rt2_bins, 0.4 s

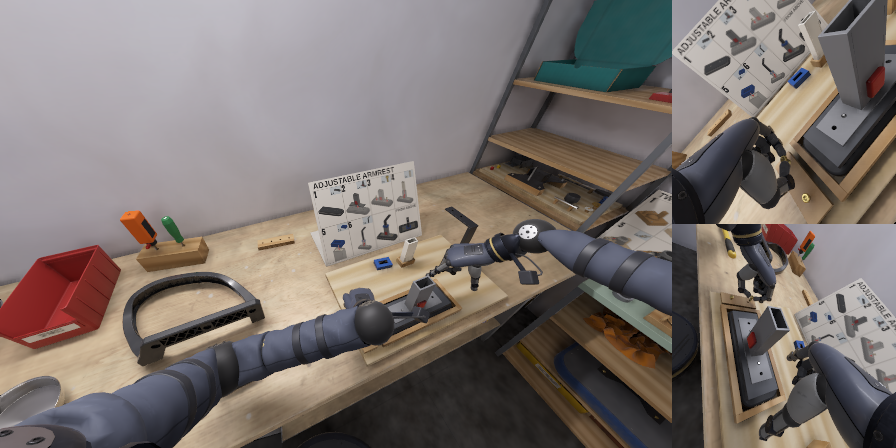R 536 -258 120, 0 0 -100, 23 97 0, 71, tips 15 -12 123, 15 105 124, 6 43 75, -10 40 66, -21 39 60. L 434 -25 54, 1 0 -100, -98 -21 0, 1, tips 17 -34 106, 18 -57 108, 6 -43 70, -10 -40 63, -21 -40 57. Base. Head 7 41. Camera 133 12 647, 75 10 -66, 13 -99 0

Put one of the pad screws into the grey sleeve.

0 128 128 128 128 128 128 66 128 128 128 128 128 128 128 128 128 128 128 128 128 128 128 144 73 139 128 128 128 255 128 128 128 128 128 128 128 128 128 128 128 128 128 128 128 128 128 128 128 128
